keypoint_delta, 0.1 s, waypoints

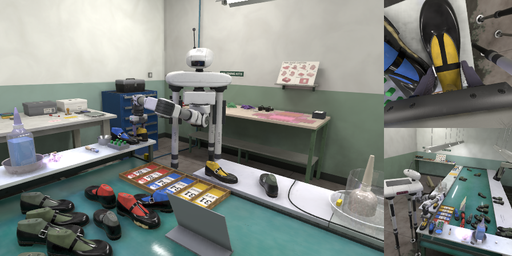R -344 428 1561, 0 100 0, 66 0 75, 56. Base. Camera 1326, 0 24 97, 100 -2 0

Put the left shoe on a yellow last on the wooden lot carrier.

R502431485507500506493501491 B500500500
